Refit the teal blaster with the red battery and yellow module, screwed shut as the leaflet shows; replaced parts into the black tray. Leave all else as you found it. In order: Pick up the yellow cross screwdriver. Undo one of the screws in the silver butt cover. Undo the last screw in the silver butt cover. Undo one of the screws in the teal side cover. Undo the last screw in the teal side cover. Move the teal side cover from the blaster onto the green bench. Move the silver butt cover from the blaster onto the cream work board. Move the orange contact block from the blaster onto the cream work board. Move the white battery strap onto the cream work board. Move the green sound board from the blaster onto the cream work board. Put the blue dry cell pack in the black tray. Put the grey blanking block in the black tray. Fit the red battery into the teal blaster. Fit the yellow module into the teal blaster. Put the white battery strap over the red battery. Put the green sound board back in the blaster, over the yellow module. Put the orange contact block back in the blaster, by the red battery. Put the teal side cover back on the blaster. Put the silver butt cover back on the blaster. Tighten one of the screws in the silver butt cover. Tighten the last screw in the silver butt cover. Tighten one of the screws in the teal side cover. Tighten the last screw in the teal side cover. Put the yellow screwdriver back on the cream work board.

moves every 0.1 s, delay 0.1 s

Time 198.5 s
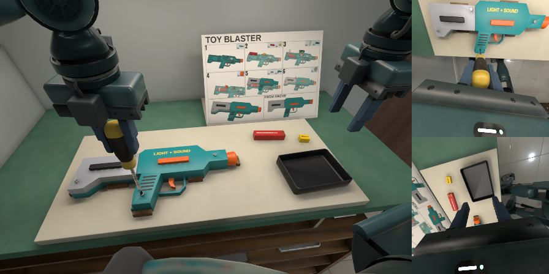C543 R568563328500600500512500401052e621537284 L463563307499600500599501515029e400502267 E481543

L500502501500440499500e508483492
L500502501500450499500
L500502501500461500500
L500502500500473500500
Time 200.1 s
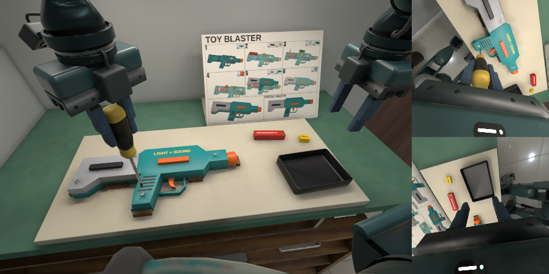C543 R568563328500600500512500401052e621537284 L465556308500600501565500576029e404493263 E481543

L517495512500551501500e511513519
L518496513500556501500e513514520
L518498512500557501500e514515519
L519499512500558500500e515515519
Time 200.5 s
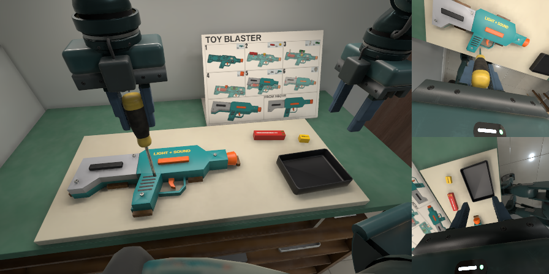C543 R568563328500600500512500401052e621537284 L472554313499600500599501511029e408498270 E481543

L519500513500559500500e516515518
L519500513500559500500e518514517
L519500513500559501500e519514516
L519499513501558500500e519513514
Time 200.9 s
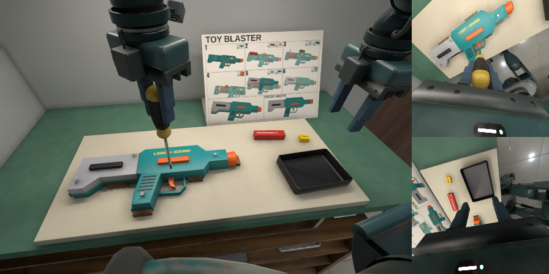C543 R568563328500600500512500401052e621537284 L480554318500600500574500432029e415505278 E481543

L519500513501558500500e520512513
L518501513500558501500e522512512
L519500513500559501500e523511511
L519500513500559500500e522510509
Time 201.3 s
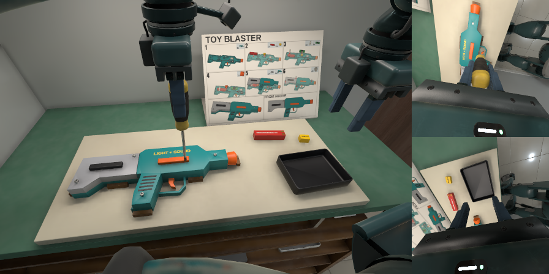C543 R568563328500600500512500401052e621537284 L488554324499600500498500400029e424510284 E481543

L519500513500559500500e524509508
L519501513501558500500e523508506
L519502513501559500500e523508505
L518503513500558500500e524508504
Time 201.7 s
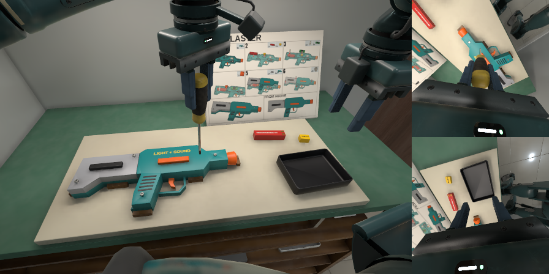C543 R568563328500600500512500401052e621537284 L497554330500600500417500445029e436515288 E481543

L517505512500555501500e525507503
L516506510501549500500e520506502
L512509508501536500500
L507510505500523500500
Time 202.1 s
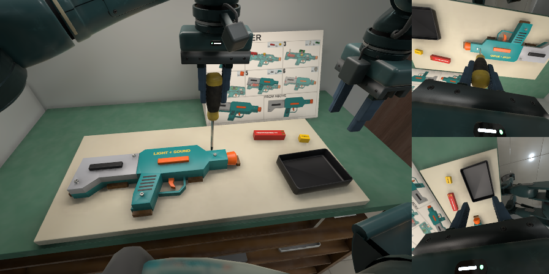C543 R568563328500600500512500401052e621537284 L504557334500600500401500511029e445518289 E481543

L503509502500511500500
L501505501
L500502500
L500501500500500500500
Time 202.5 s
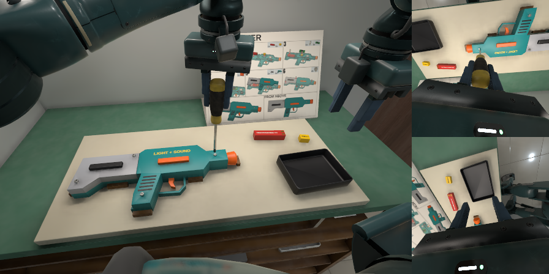C543 R568563328500600500512500401052e621537284 L505560335500600500402500520029e446520289 E481543

hold
hold
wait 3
L500502501
L501504503
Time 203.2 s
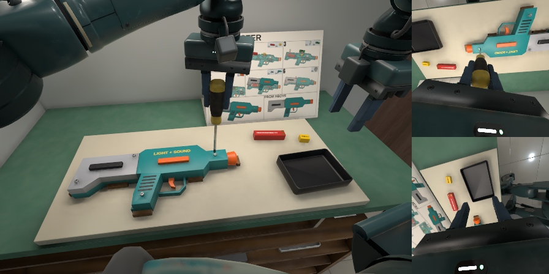C543 R568563328500600500512500401052e621537284 L504560335500600500402500520029e446520289 E481543

L501506504
L501506504
L501508502
L500510501500498500500
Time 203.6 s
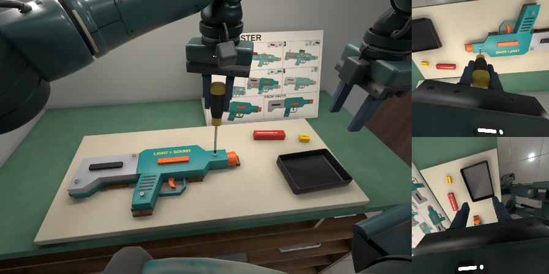C543 R568563328500600500512500401052e621537284 L505562336500600500402500520029e447521290 E481543

L500507500500489500500
L500505500500478500500
L500504501500472500500
L500504501499471500500e501498499
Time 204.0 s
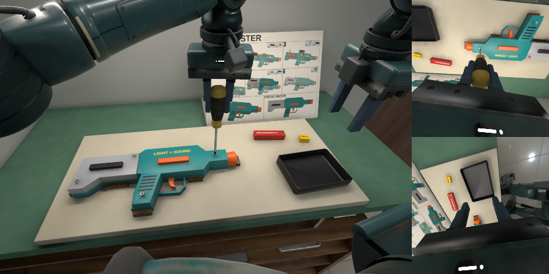C543 R568563328500600500512500401052e621537285 L505564336500600501400500499029e447522290 E481543

L499504501499471500500
L500504500500471500500
L500504500500471500500
L500504501500471500500
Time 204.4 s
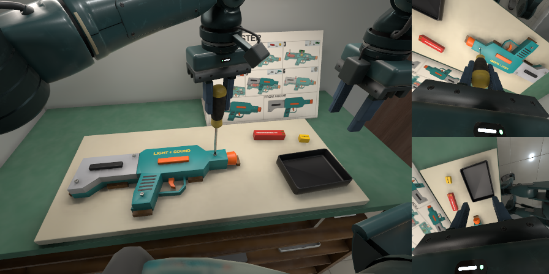C543 R568563328500600500512500401052e621537285 L505564336500600500409500459029e447521290 E481543

L499504501500471500500
L499504501500471500500e500498500
L499504501500471500500e500497500
L500504501500471501500
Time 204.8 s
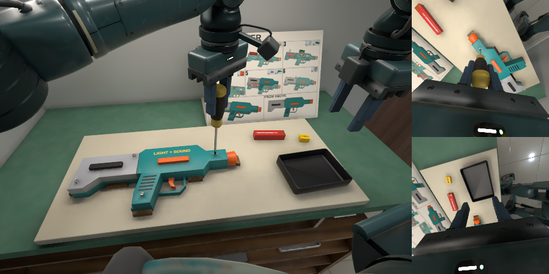C543 R568563328500600500512500401052e621537285 L505564337501600500438500422029e447520290 E481543

L500504500500471501500
L499504500500471500500
L499504500500471500500
L499504501499470500500
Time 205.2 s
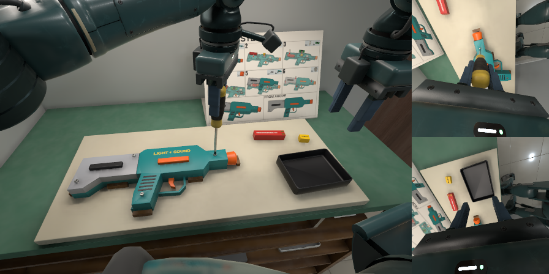C543 R568563328500600500512500401052e621537285 L505564336501600500475500403029e446520290 E481543

L499504501499461501500e501496498
L499504500500451501500
L499504500500447501500
L499504500500446500500
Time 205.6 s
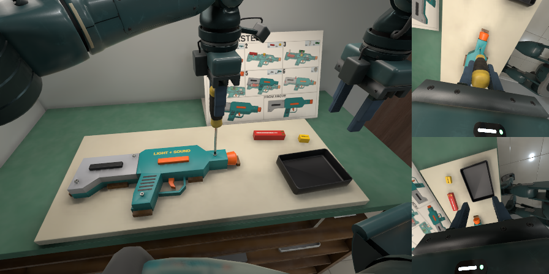C543 R568563328500600500512500401052e621537285 L505564336501600500538500408029e446519289 E481543

L499504500499446500500e500496499
L499504500499445500500e500494498
L499504500499445500500e501495499
L499504500499446501500e500497498
